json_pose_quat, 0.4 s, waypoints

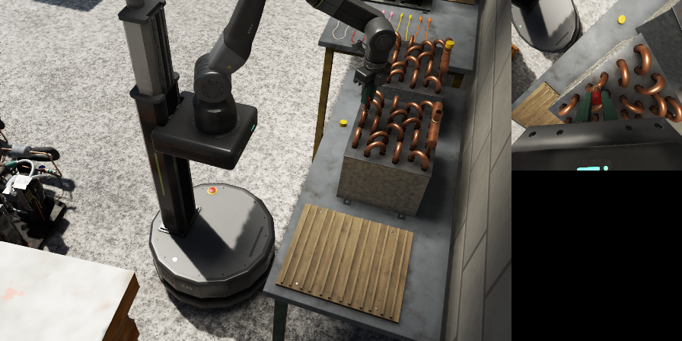R 533 129 289, 1 0 -100, 57 82 0, 17. Base. Camera 601 -1128 1254, -23 64 -73, 94 33 0
{"arm": {"position": [0.533, 0.129, 0.289], "rotation": [0.003, 0.300, 0.954, -0.001], "gripper": 0.017}, "base": [0.000, 0.000, 0.000]}

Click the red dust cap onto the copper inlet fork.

{"arm": {"position": [0.533, 0.129, 0.281], "rotation": [-0.001, 0.297, 0.955, 0.000], "gripper": 0.001}}
